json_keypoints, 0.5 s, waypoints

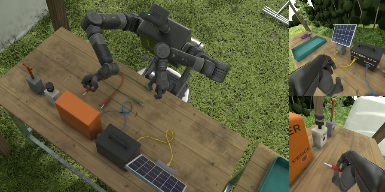R 612 -155 55, 38 6 -92, 1 -100 -6, 1, tips 18 35 106, 19 58 108, 6 44 68, -10 40 60, -21 40 54. L 527 199 249, 32 -18 -93, -50 -87 0, 15, tips 17 -26 106, 17 -68 108, 7 -43 74, -10 -40 66, -22 -39 60. Base. Camera 1232 537 1527, -45 -24 -86, -56 83 6
{"right": {"points": [567.0, -162.2, 166.3, 612.4, -144.9, 56.0, 612.5, -165.4, 54.8], "thumb": [17.8, 35.2, 106.0], "index": [18.9, 58.1, 108.1], "middle": [6.4, 43.5, 67.6], "ring": [-9.7, 40.3, 60.0], "little": [-21.0, 39.9, 54.1]}, "left": {"points": [488.5, 221.0, 360.9, 518.4, 184.1, 249.4, 535.7, 214.2, 249.4], "thumb": [17.2, -25.9, 106.2], "index": [17.1, -67.8, 107.7], "middle": [6.6, -43.3, 74.0], "ring": [-9.9, -40.3, 66.4], "little": [-21.7, -39.4, 59.8]}, "base": [0.0, 0.0, 0.000]}

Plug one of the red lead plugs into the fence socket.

{"right": {"points": [620.6, -164.4, 155.0, 666.0, -136.2, 47.0, 665.7, -156.3, 43.6], "thumb": [20.3, 54.6, 93.4], "index": [22.8, 37.7, 93.5], "middle": [6.5, 44.6, 63.2], "ring": [-9.7, 42.0, 56.1], "little": [-21.2, 40.9, 51.4]}, "left": {"points": [489.5, 222.1, 360.0, 519.3, 184.7, 248.5, 536.3, 215.0, 248.3], "thumb": [16.4, -25.3, 106.7], "index": [17.0, -67.7, 107.7], "middle": [6.6, -44.1, 73.4], "ring": [-9.9, -40.2, 65.6], "little": [-21.3, -38.5, 59.0]}, "base": [-0.2, 0.0, 0.000]}
